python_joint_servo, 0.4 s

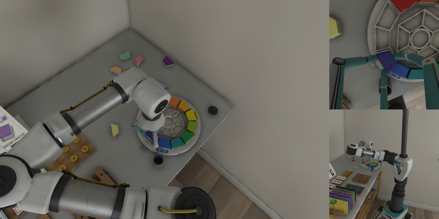R joints 114 21 79 133 -103 -87 55, 91 -492 53, 0 0 -100, -87 50 0, 39, tips 0 -23 199, 27 15 200, -21 11 200. Torso joints 193. Base. Camera 178 -226 818, -20 -42 -88, -95 30 7
arm.servo_j([1.995, 0.359, 1.379, 2.322, -1.793, -1.520, 0.969])
arm.gripper.move(0.039)
arm.move_thumb(0.000, -0.023, 0.199)
arm.move_index(0.027, 0.015, 0.200)
arm.move_middle(-0.021, 0.011, 0.200)
torso.move(0.193)
base.move(0.000, 0.000, 0.000)

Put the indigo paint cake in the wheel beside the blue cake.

arm.servo_j([1.990, 0.363, 1.398, 2.328, -1.777, -1.509, 0.957])
arm.gripper.move(0.024)
arm.move_thumb(0.000, -0.022, 0.199)
arm.move_index(0.020, 0.011, 0.199)
arm.move_middle(-0.017, 0.012, 0.199)
